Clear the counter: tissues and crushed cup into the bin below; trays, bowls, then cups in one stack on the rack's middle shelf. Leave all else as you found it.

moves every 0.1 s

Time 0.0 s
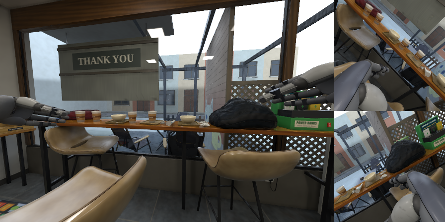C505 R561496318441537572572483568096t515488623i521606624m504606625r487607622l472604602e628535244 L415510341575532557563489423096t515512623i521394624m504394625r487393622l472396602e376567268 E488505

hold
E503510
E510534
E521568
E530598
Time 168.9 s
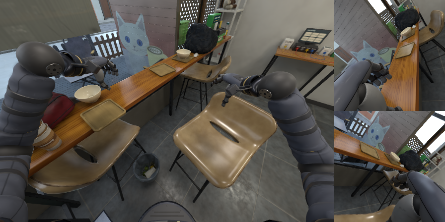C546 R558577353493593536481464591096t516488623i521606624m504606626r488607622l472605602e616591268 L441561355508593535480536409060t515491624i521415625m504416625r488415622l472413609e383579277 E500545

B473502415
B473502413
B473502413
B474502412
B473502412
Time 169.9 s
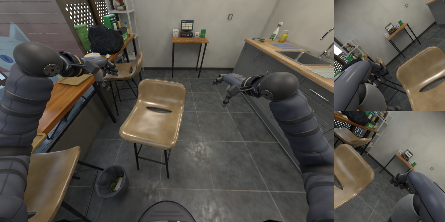C546 R558576353492593537481462591096t516488623i521606624m504606626r488607622l472605602e615591270 L441560354508593536480537409060t515491624i521415625m504416625r488415622l472413609e382579280 E500545

B475502417
B475502419
B476502422
B475502421
B477502427
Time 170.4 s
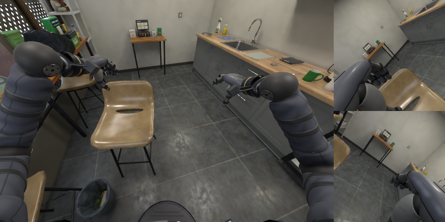C546 R558576353493593537481463591096t516488623i521606624m504606626r488607622l472605602e616591270 L441560354508593536480537409060t515491624i521415625m504416625r488415622l472413609e382579280 E500545

R499499497 B478502431
L498500498 B480502435
B481502439
B483501442
B483501446
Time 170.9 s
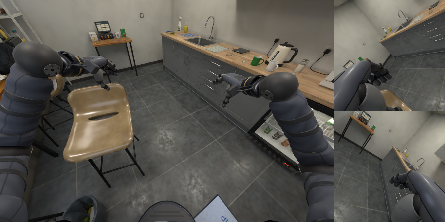C546 R558576353493593537481462591096t516488623i521606624m504606626r488607622l472605602e616591271 L441560354508593536480537409060t515491624i521415625m504416625r488415622l472413609e383579280 E500545

L499500498 B484501449
R499500498 B486501453
B488501458
L499501499 B488501463
B490501467
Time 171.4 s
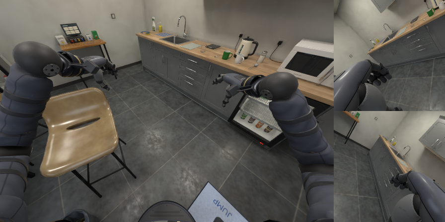C546 R558576353493593537481462591096t516488623i521606624m504606626r488607622l472605602e616591271 L441560354508593536480537409060t515491624i521415625m504416625r488415622l472413609e383579280 E500545

B492501472
L499500498 B492501476
R505504500500500500500 B492500479
R515506499 L515499498 B495500486
R521506498 L522496497 B498500493
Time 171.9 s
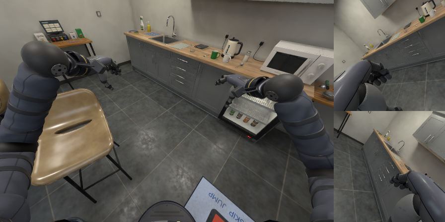C546 R565575353494593537480463591096t516488623i521606624m504606626r488607622l472605602e630592266 L447561354509593536481537409060t515491624i521415625m504416625r488415622l472413609e397579283 E500545

R518506499
R506504499 B504500500
B508500502
B513500502
R499504504 B517500502
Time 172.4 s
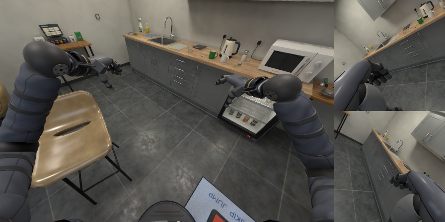C545 R563575354493592537481462590096t516488623i521606624m504606626r488607622l472605602e624592270 L446560355508593537480538409060t515491624i521415625m504416625r488415622l472413609e392580286 E500545

B521500501
B525500500
B529500501
B533500502
B538500503
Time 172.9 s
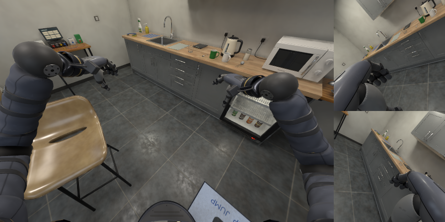C545 R557576353492592537482462591096t516488623i521606624m504606626r488607622l472605602e612591272 L440559354507593536480537409060t515491624i521415625m504416625r488415622l472413609e379580281 E500545

B542500505
R500502502 B545500505
B549500504
B552500504
B555501506
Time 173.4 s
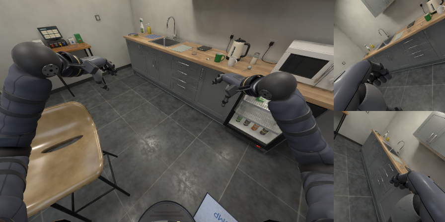C545 R557576353493593537481462591096t516488623i521606624m504606626r488607622l472605602e614591272 L440560354507593536480537409060t515491624i521415625m504416625r488415622l472413609e381580280 E500545

B558501507
B561501505
B564500504
B566500505
B567501506
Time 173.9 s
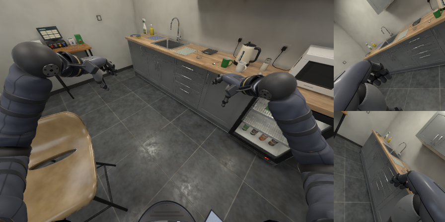C545 R558576353493593537481462591096t516488623i521606624m504606626r488607622l472605602e616591272 L440560354508593536480537409060t515491624i521415625m504416625r488415622l472413609e383579280 E500545

B569501507
B570500505
B572500506
B572501508
B574501508
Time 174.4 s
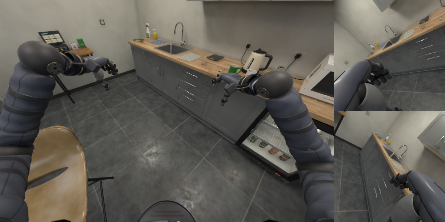C544 R558574358493592538481461590096t516488623i521606624m504606626r488607622l472605602e614591281 L440558359508592537480538410060t515491624i521415625m504416625r488415622l472413609e384580289 E500545

B575501506
B575501506
B574501507
B573500506
B572500506
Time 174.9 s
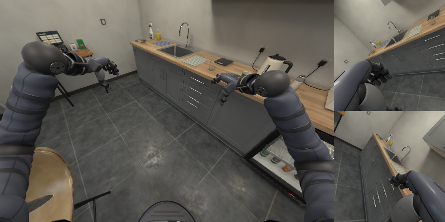C545 R558575358493593537481462591096t516488623i521606624m504606626r488607622l472605602e614591279 L440560359508593536480537409060t515491624i521415625m504416625r488415622l472413609e384580287 E500545

B571500507
B570501508
B568501507
B566500506
B564500504
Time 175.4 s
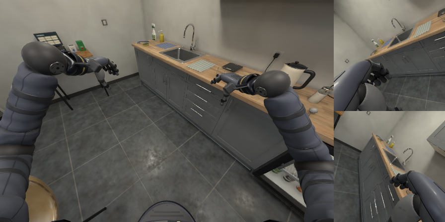C545 R558576358493593537481462591096t516488623i521606624m504606626r488607622l472605602e614591278 L440560359508593536480537409060t515491624i521415625m504416625r488415622l472413609e384580286 E500545

B562500506
B560501507
B557500506
B553500504
B550500504
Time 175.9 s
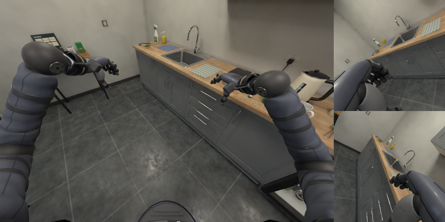C545 R558576358493593537481463591096t516488623i521606624m504606626r488607622l472605602e614591277 L440560359508593536480537409060t515491624i521415625m504416625r488415622l472413609e384580285 E500545

B547500506
B543500505
B539500504
B535500504
B531500503
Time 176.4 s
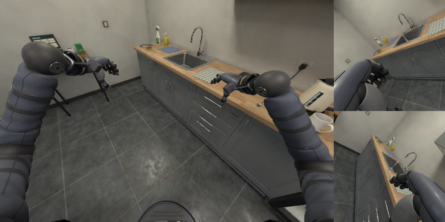C545 R558576358493593537481462591096t516488623i521606624m504606626r488607622l472605602e614591277 L440560359508593536480537409060t515491624i521415625m504416625r488415622l472413609e384580286 E500545

B527500503
B523500502
B518500502
B513500502
B509500502
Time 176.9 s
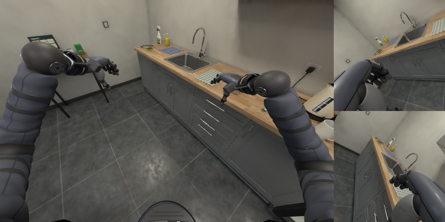C545 R558576358493593537481462591096t516488623i521606624m504606626r488607622l472605602e614591277 L440560359508593536480537409060t515491624i521415625m504416625r488415622l472413609e384580285 E500545

B505500501
B503500503
B507500509
B515501518
B523501526
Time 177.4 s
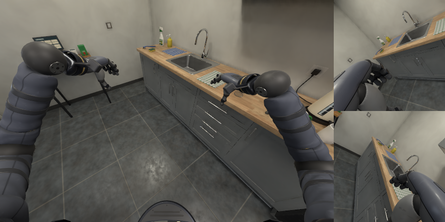C545 R558575358493592538481462590096t516488623i521606624m504606626r488607622l472605602e614592279 L440559359508593536480537409060t515491624i521415625m504416625r488415622l472413609e383580288 E500545

R498502505 L497503505 B529501533
B536501540
R499500501500499500500 B543502548
B549503556
R498501502 L498501501 B554503562
